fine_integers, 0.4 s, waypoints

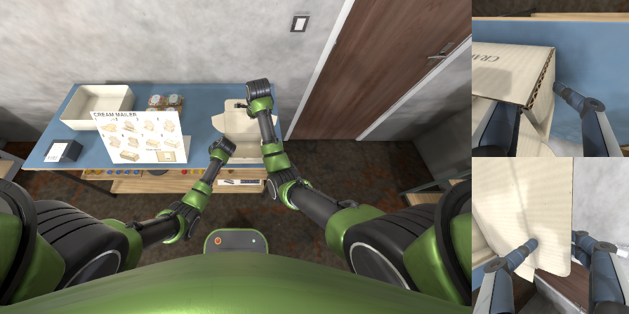R 722 -79 1065, 77 -1 -64, 64 0 77, 39, tips 0 -28 146, 12 27 147, -12 28 147. L 581 69 826, 35 -21 -91, 11 98 -18, 4, tips 0 10 144, 12 -11 145, -12 -10 145. Base. Head 0 62. Camera 99 0 1696, 47 0 -88, 0 -100 0
72202,-7863,106510,17020,16961,7889,3861,0,-2832,14569,1151,2721,14712,-1152,2756,14696,58060,6863,82559,1062,27614,-2837,366,0,1034,14361,1152,-1098,14532,-1151,-986,14503,0,0,0,5,10809

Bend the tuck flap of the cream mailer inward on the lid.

71946,-7853,106271,16804,16742,8124,3189,0,-2332,14569,1151,2221,14712,-1152,2256,14696,58082,6873,82543,1057,27616,-2855,0,0,-750,13483,1152,504,13781,-1151,885,13606,4,2,0,2,10809
